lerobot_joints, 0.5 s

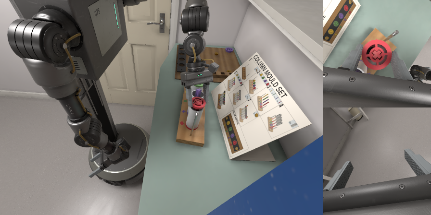R joints -2 6 -22 34 -68 -106 80, 16 -327 587, -71 -60 -37, -47 79 -39, 110. L joints 103 -4 -107 92 -47 -6 -53, 520 -148 1049, 24 -44 -86, -88 -48 1, 59. Torso joints 804. Base. Camera 447 -599 1487, -11 66 -74, 98 18 2
{"right_j1.pos": -2.0, "right_j2.pos": 6.0, "right_j3.pos": -21.6, "right_j4.pos": 34.2, "right_j5.pos": -67.6, "right_j6.pos": -106.3, "right_j7.pos": 79.7, "right_grip.pos": 100, "left_j1.pos": 102.7, "left_j2.pos": -4.2, "left_j3.pos": -107.0, "left_j4.pos": 92.0, "left_j5.pos": -47.0, "left_j6.pos": -5.7, "left_j7.pos": -53.3, "left_grip.pos": 53, "t1.pos": 803.6, "forward.pos": 0.0, "left.pos": 0.0, "turn_left.pos": 0.0}

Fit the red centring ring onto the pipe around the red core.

{"right_j1.pos": -2.0, "right_j2.pos": 6.0, "right_j3.pos": -21.4, "right_j4.pos": 34.3, "right_j5.pos": -67.8, "right_j6.pos": -106.5, "right_j7.pos": 79.9, "right_grip.pos": 100, "left_j1.pos": 102.0, "left_j2.pos": -4.7, "left_j3.pos": -108.8, "left_j4.pos": 91.7, "left_j5.pos": -45.1, "left_j6.pos": -6.4, "left_j7.pos": -53.5, "left_grip.pos": 48, "t1.pos": 803.2, "forward.pos": 0.0, "left.pos": 0.0, "turn_left.pos": 0.0}
